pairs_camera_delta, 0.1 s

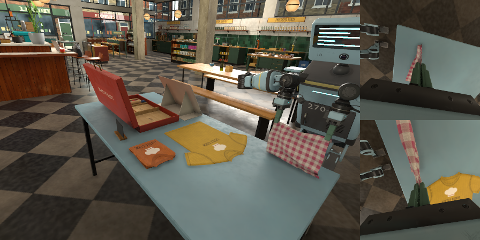R 513 3 991, -14 94 32, -75 12 -65, 2. L 659 78 833, -14 93 34, -75 12 -65, 2. Base. Camera 588, 4 -91 -41

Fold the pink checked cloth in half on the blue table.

R: position x=+17 y=-28 z=-3 rotation rx=-1.0 ry=-0.6 rz=+1.3 grip=+3 | L: position x=+17 y=-28 z=-4 rotation rx=-1.2 ry=-0.7 rz=+1.3 grip=+3
